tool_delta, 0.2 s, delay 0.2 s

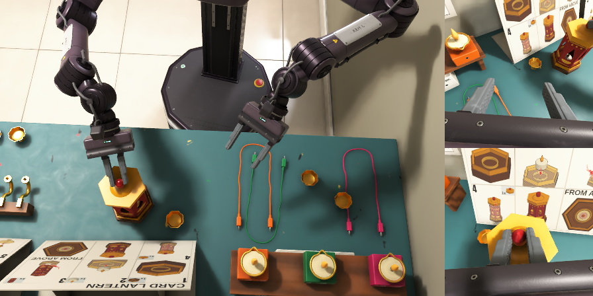R -239 1034 339, 17 61 -77, -98 1 -21, 20. L 69 996 395, -49 62 -61, -78 0 63, 70. Camera 2035, 2 92 38, 100 -2 0

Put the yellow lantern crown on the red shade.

R496500503500500500522 L500500500
